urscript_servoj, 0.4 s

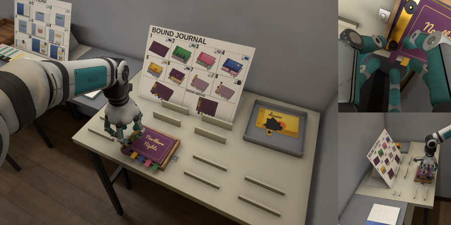R joints -38 35 86 0 59 138, 534 373 89, 0 0 -100, -17 -99 0, 47, tips 0 -32 147, 30 -9 147, 18 25 147, -18 25 147, -30 -10 147. Torso joints 579. Base. Camera 346 -121 703, 41 56 -72, 78 -62 -3
servoj([-0.6660, 0.6058, 1.4994, -0.0017, 1.0332, 2.4059])
rq_move(179)
set_thumb([0.000, -0.032, 0.147])
set_index([0.030, -0.009, 0.147])
set_middle([0.018, 0.025, 0.147])
set_ring([-0.018, 0.025, 0.147])
set_little([-0.030, -0.010, 0.147])
set_torso([0.579])
set_base([0.000, 0.000, 0.0000])

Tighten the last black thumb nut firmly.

servoj([-0.6410, 0.5840, 1.4194, -0.0015, 1.1352, 1.6870])
rq_move(176)
set_thumb([0.000, -0.033, 0.147])
set_index([0.031, -0.010, 0.147])
set_middle([0.019, 0.026, 0.147])
set_ring([-0.018, 0.026, 0.147])
set_little([-0.031, -0.010, 0.147])
set_base([0.000, 0.000, -0.0004])
